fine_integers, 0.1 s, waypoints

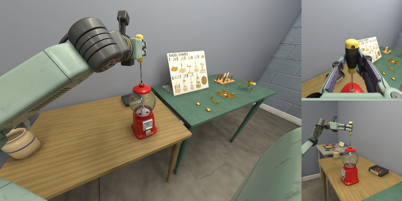R 632 -259 473, 69 -71 -11, -72 -70 -1, 31. Base. Camera 230 -49 522, 70 -46 -55, -55 -83 0
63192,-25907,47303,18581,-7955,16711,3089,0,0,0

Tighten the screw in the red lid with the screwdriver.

63423,-25871,47002,16253,-10378,14584,1881,39,-33,2
